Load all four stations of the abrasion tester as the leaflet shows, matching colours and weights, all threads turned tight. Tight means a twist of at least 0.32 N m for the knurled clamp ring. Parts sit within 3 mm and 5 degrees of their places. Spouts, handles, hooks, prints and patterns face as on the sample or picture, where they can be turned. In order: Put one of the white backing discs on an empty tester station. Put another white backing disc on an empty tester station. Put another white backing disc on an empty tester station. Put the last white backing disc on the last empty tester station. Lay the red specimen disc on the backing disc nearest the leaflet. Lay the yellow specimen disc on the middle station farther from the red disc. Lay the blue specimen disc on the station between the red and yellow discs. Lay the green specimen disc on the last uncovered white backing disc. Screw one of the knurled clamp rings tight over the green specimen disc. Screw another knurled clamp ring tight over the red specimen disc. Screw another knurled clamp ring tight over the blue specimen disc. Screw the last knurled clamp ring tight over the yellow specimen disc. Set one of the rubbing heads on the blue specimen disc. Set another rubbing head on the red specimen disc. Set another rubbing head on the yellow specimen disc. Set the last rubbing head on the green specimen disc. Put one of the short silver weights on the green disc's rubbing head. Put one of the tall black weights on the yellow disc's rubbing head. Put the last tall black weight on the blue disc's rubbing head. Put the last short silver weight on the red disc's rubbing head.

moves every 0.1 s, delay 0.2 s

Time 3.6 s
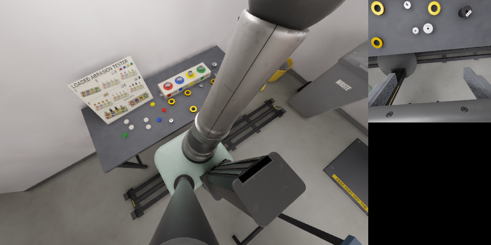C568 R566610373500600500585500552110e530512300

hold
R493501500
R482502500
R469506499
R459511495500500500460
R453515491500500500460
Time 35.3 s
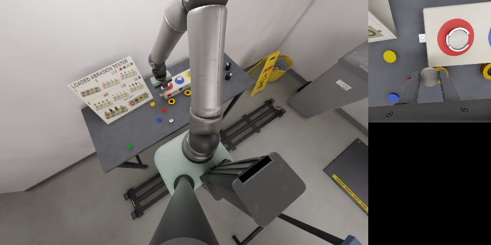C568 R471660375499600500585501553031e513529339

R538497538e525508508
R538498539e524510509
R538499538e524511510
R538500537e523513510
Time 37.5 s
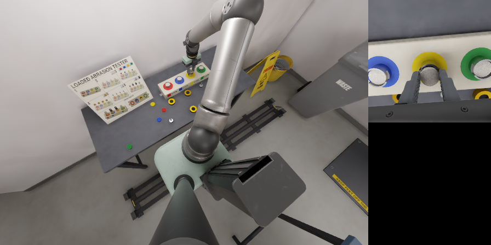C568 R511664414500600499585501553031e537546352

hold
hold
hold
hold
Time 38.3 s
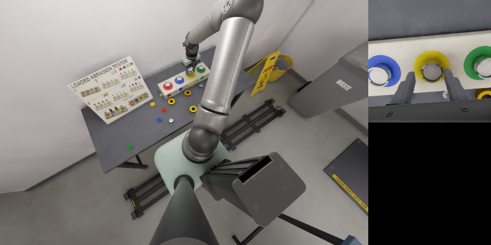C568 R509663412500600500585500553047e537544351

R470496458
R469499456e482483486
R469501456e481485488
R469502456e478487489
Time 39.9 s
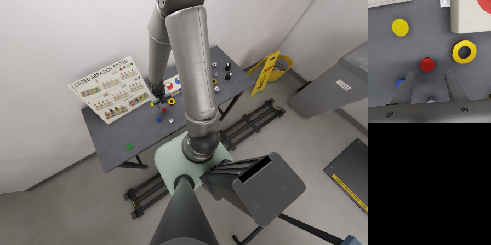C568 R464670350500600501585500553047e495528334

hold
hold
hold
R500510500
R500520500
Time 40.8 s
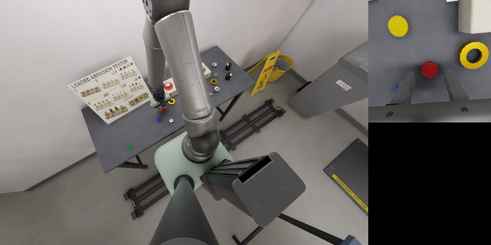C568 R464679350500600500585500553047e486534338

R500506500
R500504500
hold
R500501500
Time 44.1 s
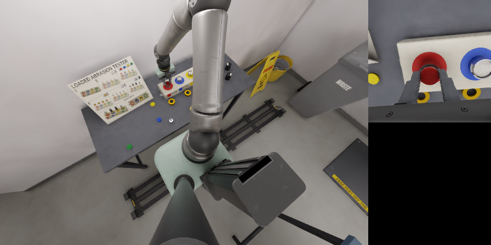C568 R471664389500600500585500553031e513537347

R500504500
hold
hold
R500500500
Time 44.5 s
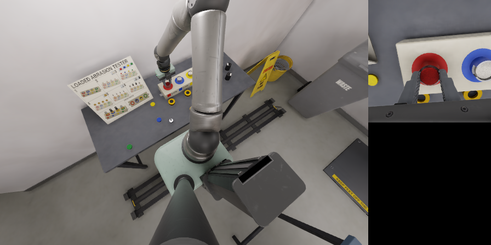C568 R471665389500600500585500553031e513537348

hold
hold
hold
R500500500500500500516
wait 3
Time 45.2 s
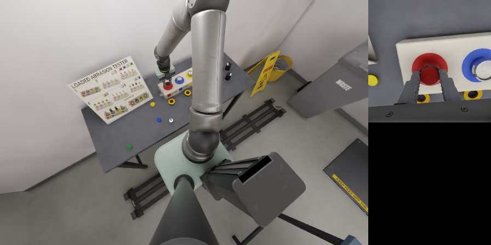C568 R471665389500600500585500553047e513537348

R499497499
R497488497
R491484490
R479488478
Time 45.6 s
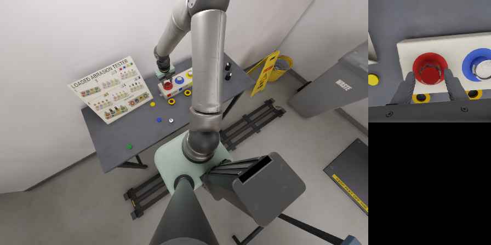C568 R470662389500600500585500553047e513536346

R469497468
R465506463
R466513464
R468517467
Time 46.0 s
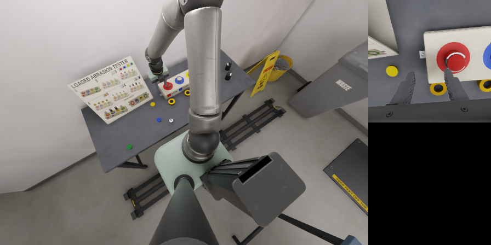C568 R458661376500600501585500553047e505532341

R474517472e475507501
R481515479
R487512486
R491509491
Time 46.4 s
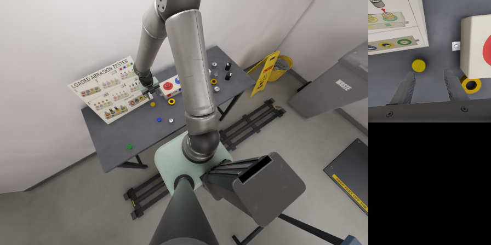C568 R447668364500600500585500553047e493535341

R495507494
R498505497
R499504499
hold
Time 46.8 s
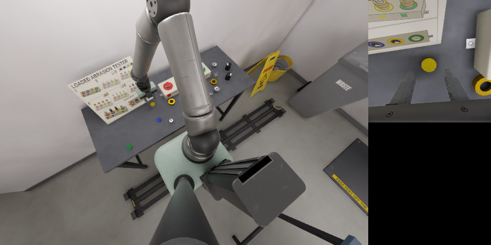C568 R444671361500600500585500553047e489536341

hold
hold
R500509500
R500519500
R500521500
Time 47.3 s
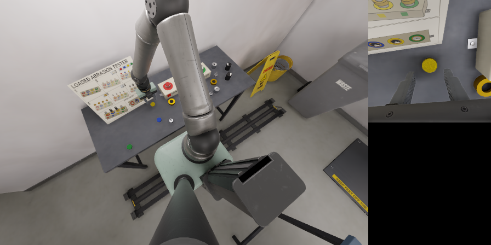C568 R444672361500600501585500553047e488538342

R500517500
R500513500
R499510500
R500507500
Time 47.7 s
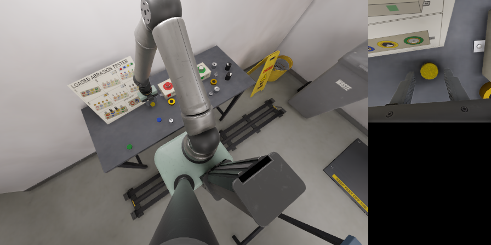C568 R444680361500600500585500553047e484541345

R500505500
hold
hold
R500500500500500500481
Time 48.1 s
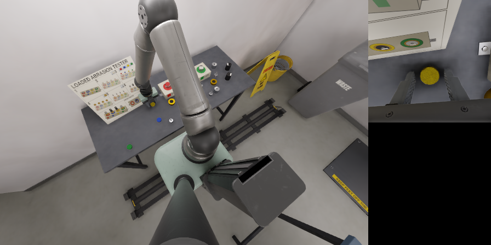C568 R444684361500600500585500553047e482544346

hold
hold
hold
R501498500
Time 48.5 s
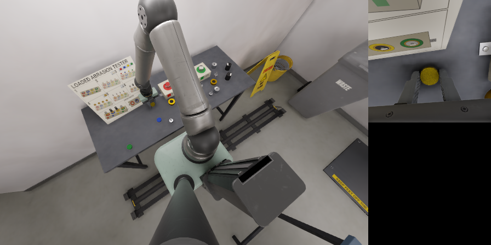C568 R444684361500600500585500553031e482544346

R501489501
R503479503
R510470508
R519465515
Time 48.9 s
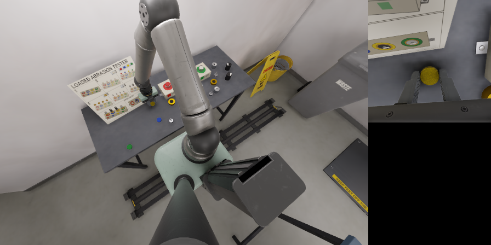C568 R444679362500600500585500553031e485541344

R527467521e540483496
R532473525
R535479529
R537483530
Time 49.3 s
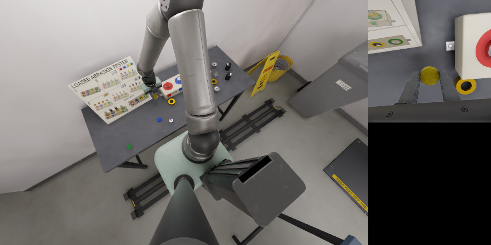C568 R455665370500600500585500553031e501533342

R538486531
R538489531
R539492531
R539494531e527505505
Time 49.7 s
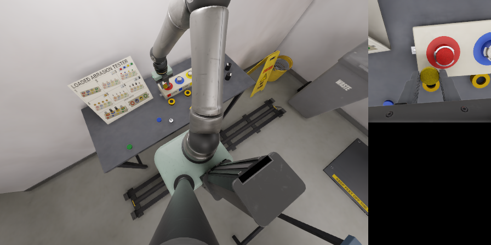C568 R472658384499600500585500553031e515531341

R539496531e526508506
R539498532e524509507
R539500532e522511508
R539502531e521512509
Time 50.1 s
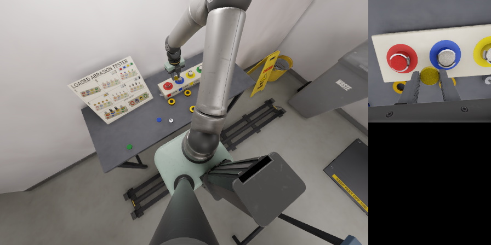C568 R490656397499600500585500553031e526534344

R535504527e518513509
R529505524e514513509
R521507518e510512508
R515507512e507509507
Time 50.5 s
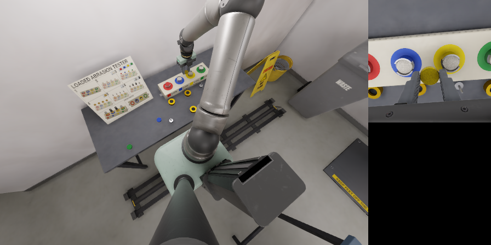C568 R505657409499600500585501553031e535540347

R509506508e504507505
R506506505e502506504
R503505503e501504503
R502504501
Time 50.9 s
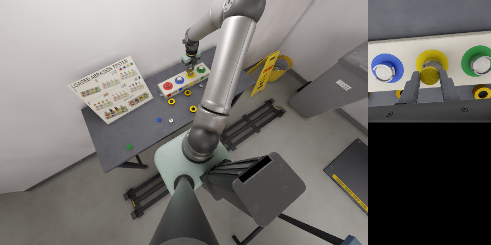C568 R510660413500600500585500553031e537542349

hold
hold
hold
R499504500
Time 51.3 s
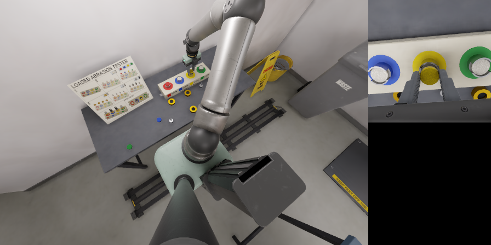C568 R511662414500600500585500553031e537544350

R499507500
R500507500
R500505500
R500504500
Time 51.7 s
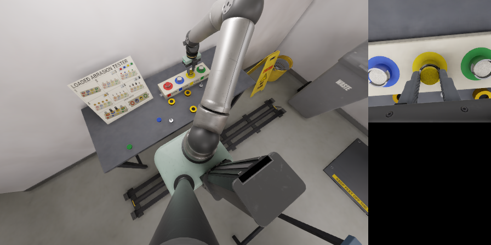C568 R510664414500600500585500553031e537545351

R500504500
hold
hold
R500498500
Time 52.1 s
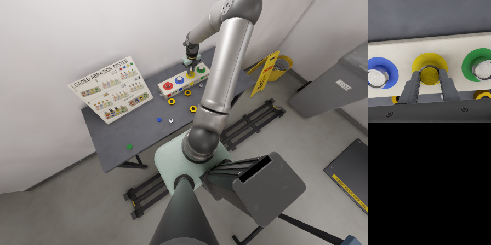C568 R510665414500600500585500553031e537545352

R500493500
R500491500
R500493500
hold
R500499500
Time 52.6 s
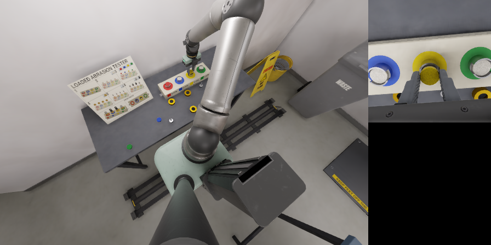C568 R510662414500600500585500553031e537544350

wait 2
R500503500
R500506500
R499507500
R499506500
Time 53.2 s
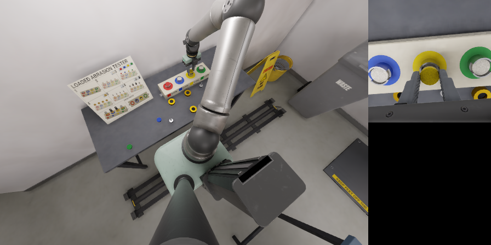C568 R511662414500600500585500553031e537544351

R500504500
R501503500
hold
hold
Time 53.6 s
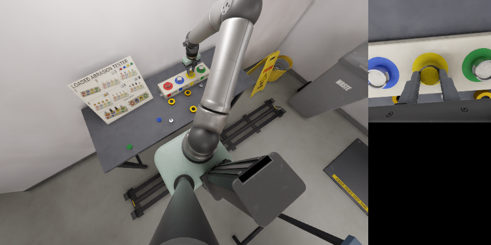C568 R510665414500600500585500553031e537545352

R500500500
hold
hold
hold
R500500500500500500516
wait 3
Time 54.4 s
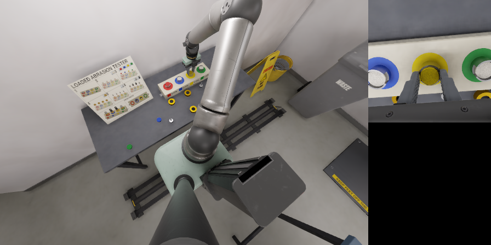C568 R510665414500600500585500553047e537545352

R499497498
R497490494
R491485486
R482487472
R475491462
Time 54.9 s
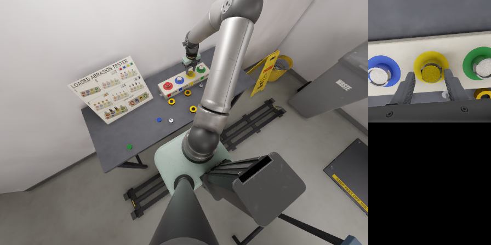C568 R510663413500600500585500553047e536543350

R472496457
R472500456
R472502456
R472503456499500500500e482488488
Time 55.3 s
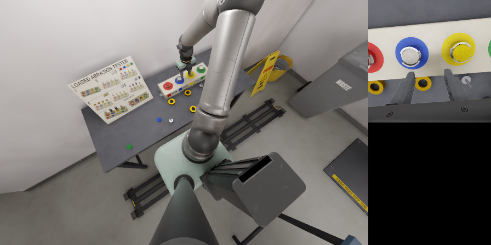C568 R498659395500600501585500553047e528532341

R472505456e481490490
R472506457e478491490
R472506457e476492490
R472507457e474494490
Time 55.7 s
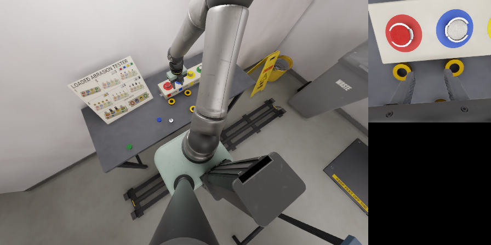C568 R487660378500600500585500553047e521528337

R472508457e472495491
R472509456e470497491
R473509457e467498490
R473510459e466500490
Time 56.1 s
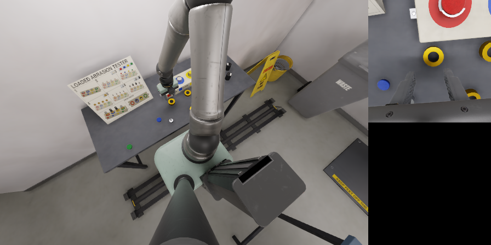C568 R473664356500600500585500553047e505525331

R476510463
R480509468
R485507476
R490507484
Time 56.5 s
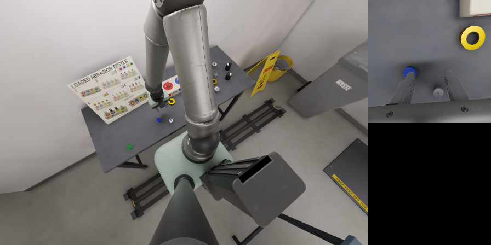C568 R463667341500600500585500553047e494525328

R493505489
R495504493
R497504496
R498503498
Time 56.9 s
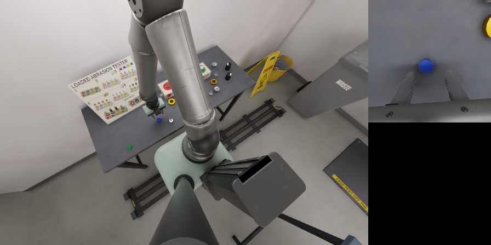C568 R458670333500600500585500553047e485526325

hold
hold
R500510500
R500520499
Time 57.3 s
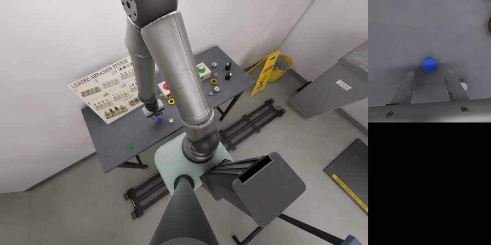C568 R457671331500600500585500553047e483526324

R499521500
R500517500
R500513500
R500510500
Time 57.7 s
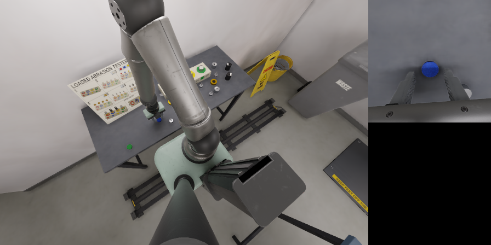C568 R457678331500600500585500553047e475531325

R500506500
R500504500
R500503500
hold
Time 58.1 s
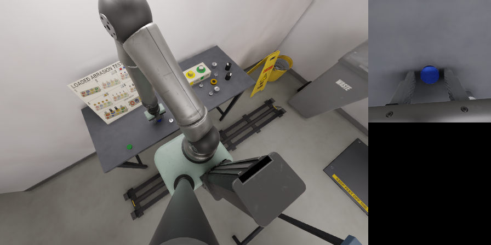C568 R456683331500600500585500553047e468535325

hold
R500499500500500500481
hold
hold
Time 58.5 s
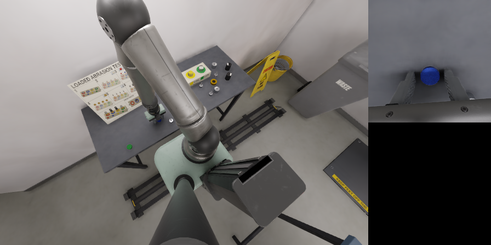C568 R456683331500600500585500553047e468535325

hold
R500499500
R502491503
R504482508
R510476520
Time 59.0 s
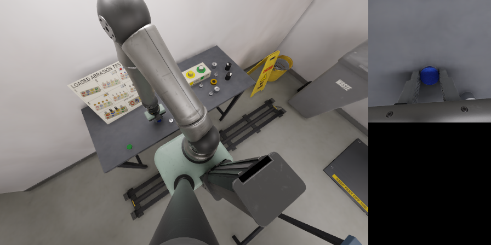C568 R457683331500600500585500553031e470534326

R515475531
R519477538
R519480541
R520483543e544498512
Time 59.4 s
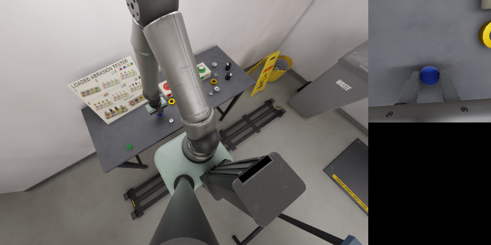C568 R462672342500600500585500553031e492528332

R521485544e539500511
R521486544e533502509
R521488544e528504508
R521489544e525506509
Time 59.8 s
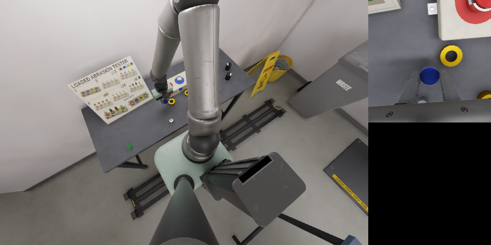C568 R471665361500600500585500553031e510527336

R521490545e523508510
R521492545e520510511
R520494543e518512512
R519497539e515512512
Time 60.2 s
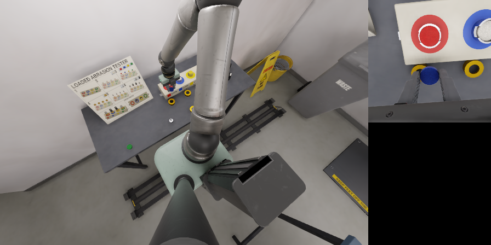C568 R480660380500600499585500553031e520531341

R517499534e511512512
R512502525e507510510
R508503518e505508508
R505504512e503507507
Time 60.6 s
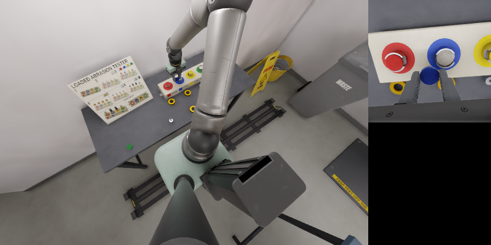C568 R488659397500600499585500553031e526536346

R503505508
R502505504
R501504501
R500502500
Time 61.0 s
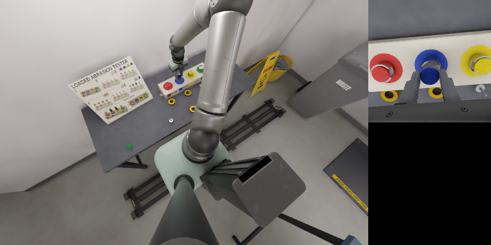C568 R490661401500600500585500553031e527539348

hold
hold
R500503500
R500506500
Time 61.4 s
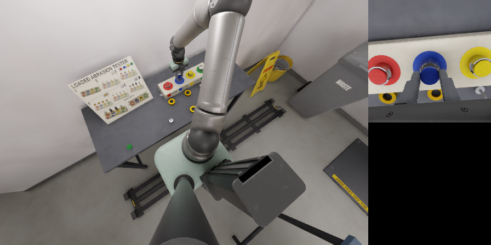C568 R491662401500600500585500553031e527539349

R500507500
R500506500
R500504500
R500503500
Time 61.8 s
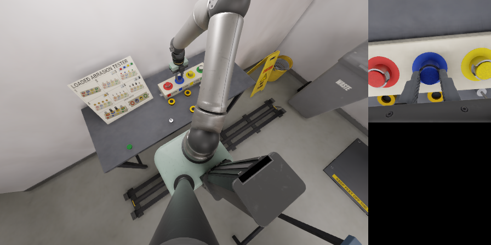C568 R491664401500600500585500553031e526540350

hold
hold
R500500500
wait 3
R500500500500500500515
hold
hold
